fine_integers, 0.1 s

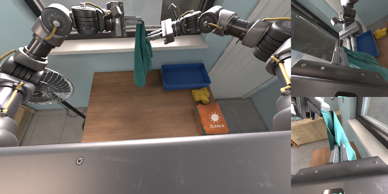R 653 -48 483, 7 94 -34, 100 -5 4, 8. L 637 -2 574, 47 -84 -27, -51 0 -86, 3. Base. Camera 115 -4 855, 48 -3 -88, -6 -100 0
65332,-4773,48332,-14973,-14613,-10928,794,63670,-168,57373,-11618,21979,-18755,262,0,0,0

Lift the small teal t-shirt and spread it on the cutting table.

65206,-4750,48336,-14981,-14610,-10946,494,63657,-181,57388,-11622,21968,-18767,82,0,0,-1
